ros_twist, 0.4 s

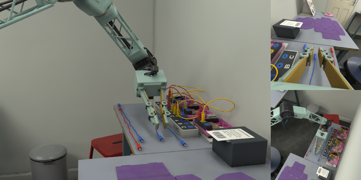R 817 257 63, -2 -86 -51, -100 2 0, 21. Base. Camera 550 -659 385, 19 96 -21, 98 -19 0

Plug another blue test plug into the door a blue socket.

twist: {linear: {x: -0.002, y: 0.000, z: -0.016}, angular: {x: -0.01, y: -0.01, z: 0.01}}
gripper: {position: 0.021}
cmd_vel: {linear: {x: 0.000, y: 0.000}, angular: {z: 0.000}}
